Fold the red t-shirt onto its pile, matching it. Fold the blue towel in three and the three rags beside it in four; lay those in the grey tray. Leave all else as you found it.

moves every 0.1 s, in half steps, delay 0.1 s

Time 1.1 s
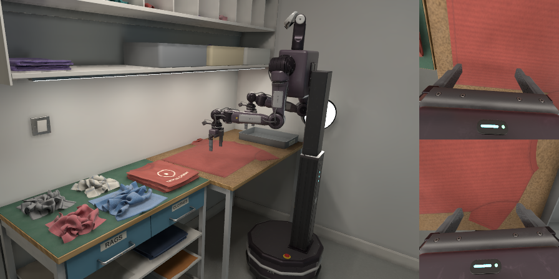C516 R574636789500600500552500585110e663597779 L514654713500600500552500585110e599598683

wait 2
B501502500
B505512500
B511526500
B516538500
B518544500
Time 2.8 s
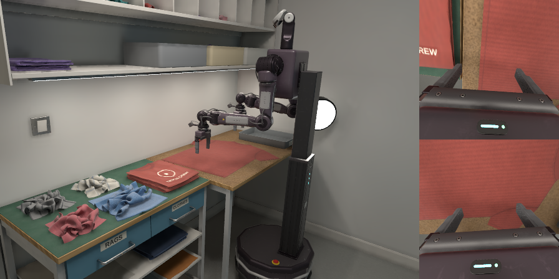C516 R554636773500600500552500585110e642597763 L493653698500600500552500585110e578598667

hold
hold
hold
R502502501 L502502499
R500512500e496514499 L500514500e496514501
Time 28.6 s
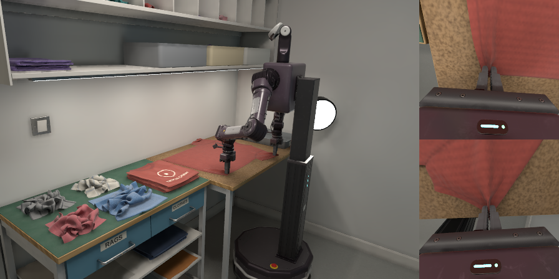C516 R618677763499600501555500583003e658565819 L531680680500600500555500583005e558596609

R482446511504500505500 L491474507e482502509
R475448515504498505500 L490476507e469498507
R472452518504500505500 L487476506e462494506
R469454521503500503500 L486478508e458492508
R465454522503500503500 L484478509e457490508
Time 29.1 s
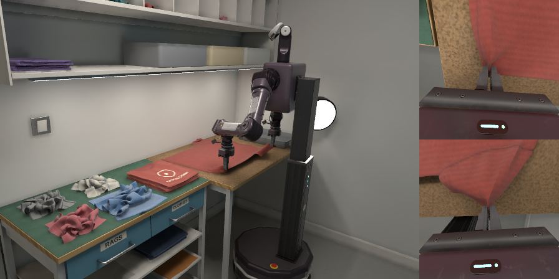C516 R613662767494600504555500584003e661557821 L528673681500600500555500583005e552595611

R461458525503500503500 L484480509e457490510
R460462526503500503500 L480480512e453486511
R456466529503500503500 L479482514e447480511
R452468530503500503500 L479484514e447478513
R450472531503500503500 L479486512e452480514
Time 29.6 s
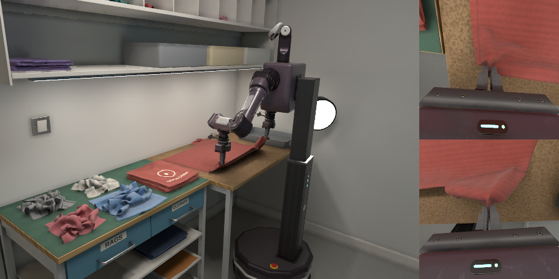C516 R601650775491599506555500584003e657556823 L523668685500600500555500583005e539591614

R449474533503500503500 L477486513e456480514
R448478536 L475488515e461484517
R444484537503500503500 L475490515e466486520
R444488537 L476492517e470488519
R443490535503500503500 L474494518e471490521
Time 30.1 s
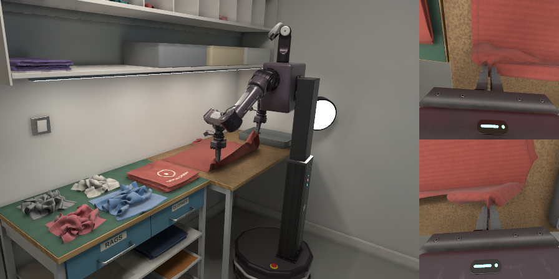C516 R586644785488599509555499583003e650558825 L516665689500600500555500583005e528586618

R458494527e474502505 L482498511e480494516
R482498511 L495498504e491498507
L502498499
hold
hold
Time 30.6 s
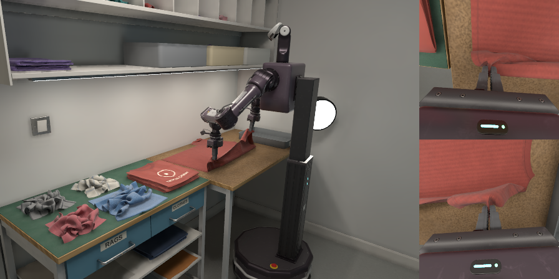C516 R577643790487599510555499583003e645559826 L512664692501600500555500583005e524584620

hold
hold
hold
hold
hold
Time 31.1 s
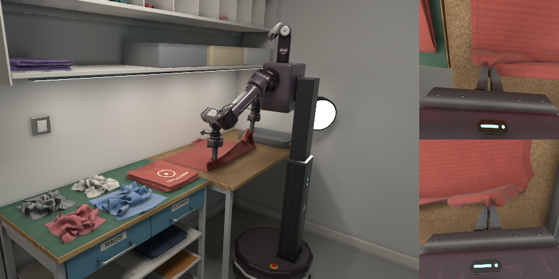C516 R577643790487599510555499583003e645559826 L512664692500600500555500583005e524585620

hold
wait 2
R475500515 L490500507497500497500e478492519
R451502533498500499500 L477500515496500493500e456480537
R441506540497498497500 L472502518493500490500e452476543
R442510537 L471504516493500490500e459480545
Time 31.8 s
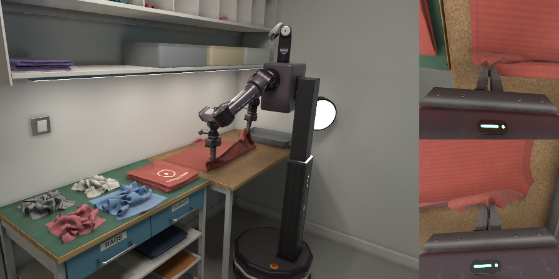C516 R571643795488599509555500583003e642560826 L509664694504600498555500583005e519582624

R445514534499500498500 L475504515493500491500e466482543
R449518533499502496500 L479506514495500491500e471486544
R451522533 L479508514495500491500e473488545
R451524533498500499500 L479510512493500491500e476490548
R454530530 L479512512493500491500e479492550
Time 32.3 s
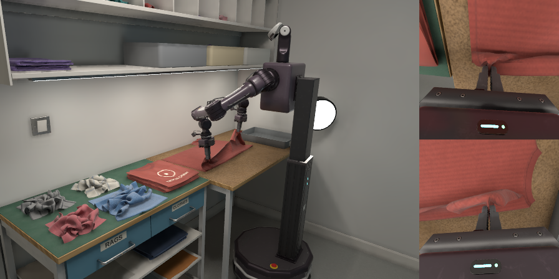C516 R555649805491599507555499583003e630564826 L502667699513599492555500583005e510578636

R458534528499500496500 L481514514493500491500e483494550
R461536525496500493500 L482514511493500491500e486496552
R463538523493500491500 L484516511495500491500e488498553
R467542522493500490500 L486520508495500491500e489496555
R471544521495500489500 L488520508493500491500e490494559
